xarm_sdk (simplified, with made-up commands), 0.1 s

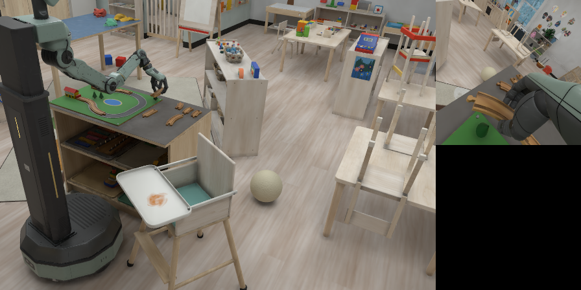R 780 21 94, 0 0 -100, 39 -92 0, 35, tips 20 29 149, 31 82 149, 8 83 149, -13 50 69. Base. Camera -897 -1673 1095, 70 49 -51, 60 -79 7
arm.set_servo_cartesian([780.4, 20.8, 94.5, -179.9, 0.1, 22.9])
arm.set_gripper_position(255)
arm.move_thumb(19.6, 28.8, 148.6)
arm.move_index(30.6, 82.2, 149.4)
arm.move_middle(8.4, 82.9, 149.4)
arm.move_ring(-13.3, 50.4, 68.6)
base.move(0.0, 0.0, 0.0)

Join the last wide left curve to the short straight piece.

arm.set_servo_cartesian([768.5, 60.7, 103.0, -179.9, 0.2, 37.4])
arm.set_gripper_position(144)
arm.move_thumb(20.6, 43.8, 144.5)
arm.move_index(29.7, 75.6, 147.8)
arm.move_middle(8.2, 75.3, 146.8)
arm.move_ring(-14.3, 51.4, 67.8)
